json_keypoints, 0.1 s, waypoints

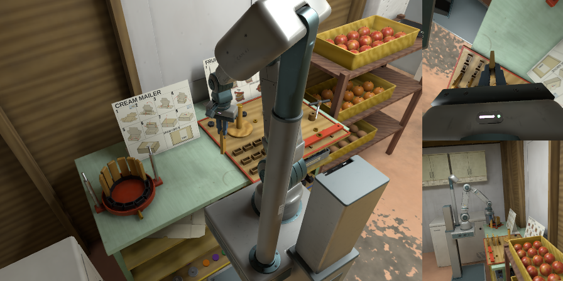R 396 7 243, 0 0 -100, 79 61 0, 11. Base. Camera -379 450 1005, 66 -33 -67, -49 -87 -5
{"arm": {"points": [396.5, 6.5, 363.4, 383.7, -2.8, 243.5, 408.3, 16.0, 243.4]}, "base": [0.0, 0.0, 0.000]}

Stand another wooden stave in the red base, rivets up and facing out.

{"arm": {"points": [400.4, 71.8, 378.3, 392.8, 65.2, 258.4, 406.9, 79.4, 258.3]}, "base": [0.1, 0.0, 0.000]}
